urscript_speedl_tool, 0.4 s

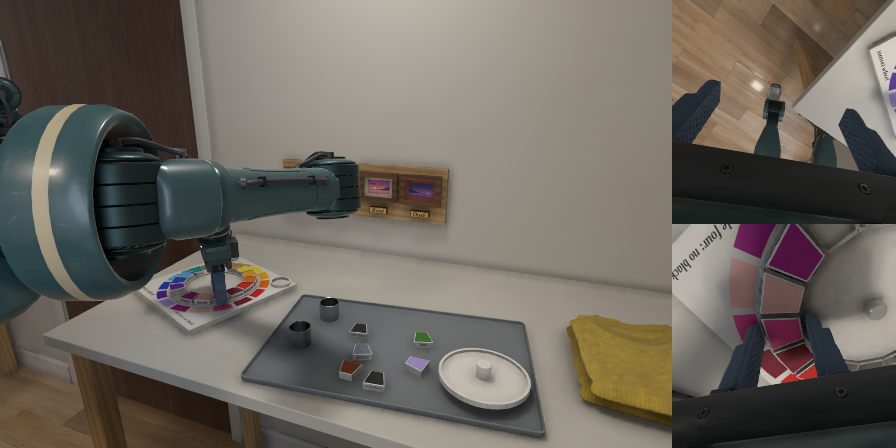R -248 420 812, 0 100 1, -38 -1 92, 39. L -613 229 836, 0 100 0, 100 0 3, 110. Base. Camera 450, -1 32 95, 100 2 0

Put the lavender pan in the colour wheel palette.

speedl(in_tool([-0.002, -0.001, -0.037, 0.00, 0.00, 0.00]), a=5) # right
rq_move(164) # right
speedl(in_tool([0.000, 0.000, 0.000, 0.00, 0.00, 0.00]), a=5) # left
rq_move(0) # left
set_base([0.000, 0.000, 0.000])
